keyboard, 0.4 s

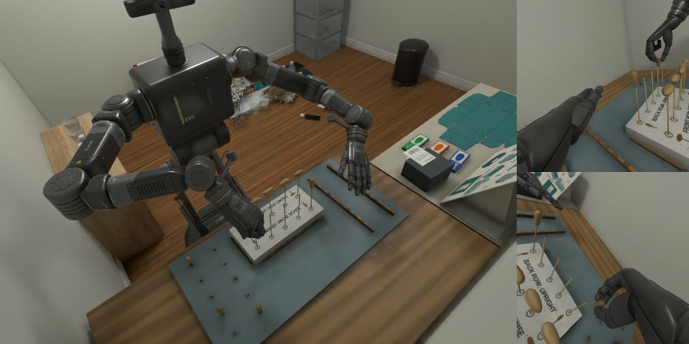R -87 694 443, 0 100 0, 87 0 -49, 7, tips 15 34 124, 24 55 125, 6 58 125, -10 41 57, -21 40 52. L 193 763 657, -42 84 -35, -11 34 93, 29, tips 56 -104 74, 27 -143 97, 4 -153 102, -18 -145 97, -40 -123 85. Base. Camera 878, -7 72 69, 100 10 0

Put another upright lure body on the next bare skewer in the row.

R> d59 r41 w49 q4 x7 thumb 1 1 -1 ring 0 2 -1 little -1 2 -2 L> x1
